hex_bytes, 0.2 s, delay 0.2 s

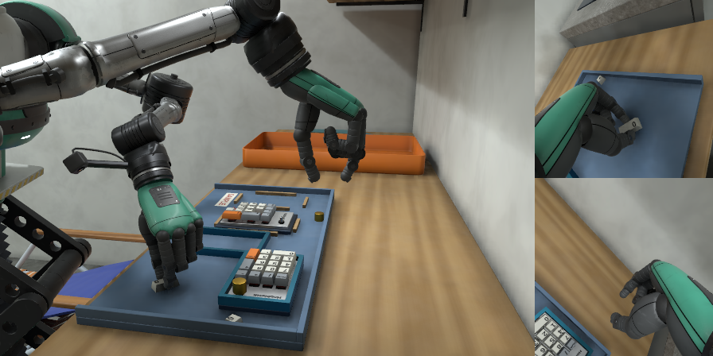R 81 151 580, 0 100 0, 100 0 5, 14, tips 15 26 124, 15 67 125, 6 43 75, -10 41 66, -22 39 60. L -152 319 614, 0 100 0, -58 0 81, 3, tips 15 -34 124, 16 -60 125, 6 -43 74, -10 -40 66, -21 -39 59. Base. Camera 347, 0 27 96, 100 1 0

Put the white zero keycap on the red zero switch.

800800800800800800D8E8008008008008008008008008008008008008008008007718627A48007FB971FFF8008008008028128008017FD7E08018017DE8007F37F0800800800
